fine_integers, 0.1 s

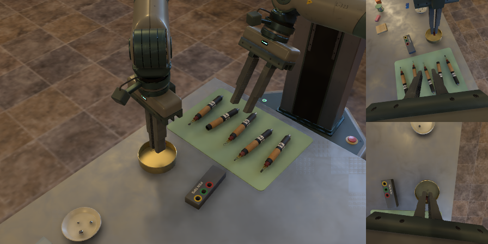R 775 -55 50, 0 0 -100, -22 -98 0, 9. L 583 46 96, 46 -10 -88, -21 -98 0, 32. Camera 1253 402 745, -57 -45 -69, -62 79 -1
77467,-5530,5009,31219,-3416,34,863,58329,4627,9584,29797,-3213,7443,3161

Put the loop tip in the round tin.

77543,-5555,3289,31226,-3418,39,39,58348,4621,9572,29795,-3216,7441,3161
